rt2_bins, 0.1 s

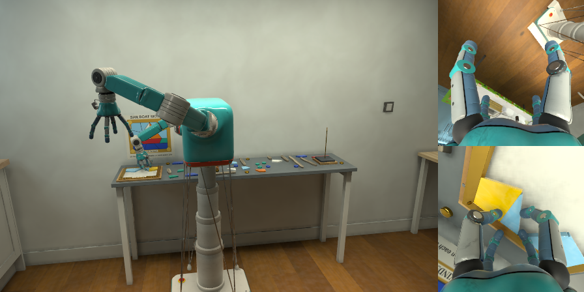R 393 -552 29, -25 -17 -95, 96 -21 -21, 43, tips 0 -28 123, 29 0 123, 0 28 123, -28 0 123. L 389 428 485, 0 0 -100, 0 -100 0, 126, tips 0 73 123, 73 0 123, 0 -73 123, -73 0 123. Base. Camera 125 1601 738, -12 -96 -26, -99 13 -2

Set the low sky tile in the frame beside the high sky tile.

0 128 128 131 128 127 128 163 128 125 128 131 128 128 128 131 128 125 128 128 128 128 128 128 128 128 0 128 128 128 128 128 128 128 128 128 128 128 128 128 128 128
